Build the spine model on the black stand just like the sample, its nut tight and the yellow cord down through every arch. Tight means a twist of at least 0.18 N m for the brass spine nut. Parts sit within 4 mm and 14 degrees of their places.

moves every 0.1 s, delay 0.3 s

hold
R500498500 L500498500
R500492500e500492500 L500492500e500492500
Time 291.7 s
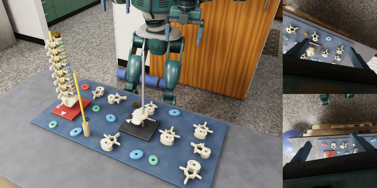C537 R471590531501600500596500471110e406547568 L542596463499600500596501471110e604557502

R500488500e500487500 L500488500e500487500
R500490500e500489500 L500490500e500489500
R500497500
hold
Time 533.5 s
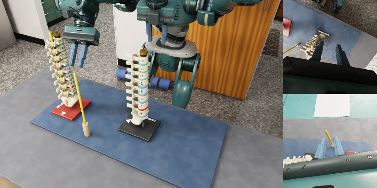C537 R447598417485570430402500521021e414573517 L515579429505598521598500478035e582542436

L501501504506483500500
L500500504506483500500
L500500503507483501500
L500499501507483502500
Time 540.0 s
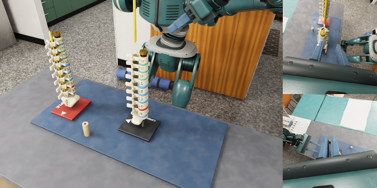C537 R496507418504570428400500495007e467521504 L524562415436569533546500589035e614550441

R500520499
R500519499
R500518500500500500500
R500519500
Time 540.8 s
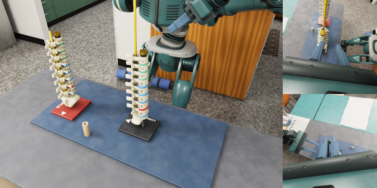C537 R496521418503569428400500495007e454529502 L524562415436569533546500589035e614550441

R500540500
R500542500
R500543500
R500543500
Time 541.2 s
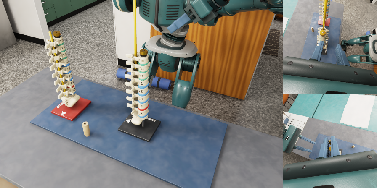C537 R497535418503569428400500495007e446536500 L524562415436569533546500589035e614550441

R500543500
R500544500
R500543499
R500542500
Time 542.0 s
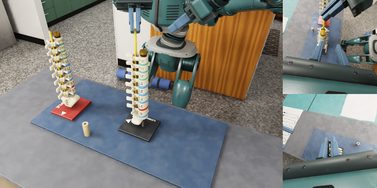C537 R497573418504569428400500495007e435555499 L524562415436569533546500589035e614550441

R501510500
hold
hold
hold
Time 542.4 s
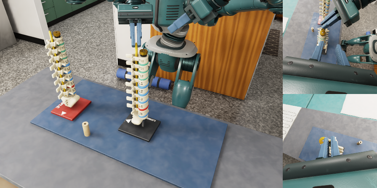C537 R498581418504569428400500495007e434559498 L524562415436569533546500589035e614550441

R498501501
R496502502
R495502502
R496502501
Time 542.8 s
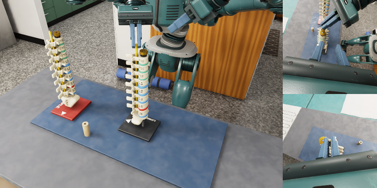C537 R498581418504569428400500495007e434559498 L524562415436569533546500589035e614550441

R497502501
R499502501501500501514
hold
R500500499500500501500
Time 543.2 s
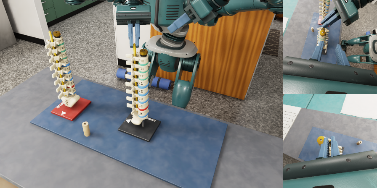C537 R496581419504569428400501495007e433560499 L524562416436569533546500589035e614550441

hold
R500497502
R500488509
R499477517
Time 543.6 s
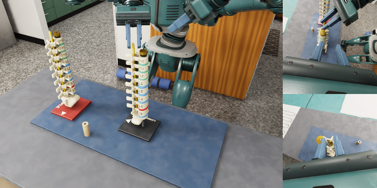C537 R496582419503569428400500495021e433560499 L524562415436569533546500589035e614550441

R498470522
R498468524
R499471521
R500477517
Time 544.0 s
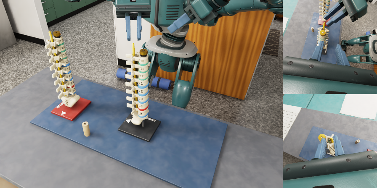C537 R495573425503569428400500495021e431555502 L524562415436569533546500589035e614550441

R500487510
hold
hold
hold
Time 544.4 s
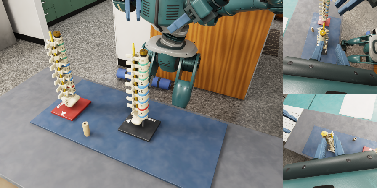C537 R495563433503569428400500495021e430550505 L524562415436569533546500589035e614550441

hold
hold
hold
hold
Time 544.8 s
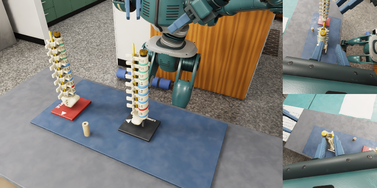C537 R495563433503569428400500495021e430550505 L524562415436569533546500589035e614550441

hold
hold
hold
hold
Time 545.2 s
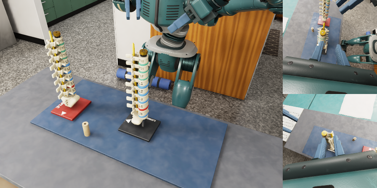C537 R495563433503569428400500495021e430550505 L524562415436569533546500589035e614550441

done
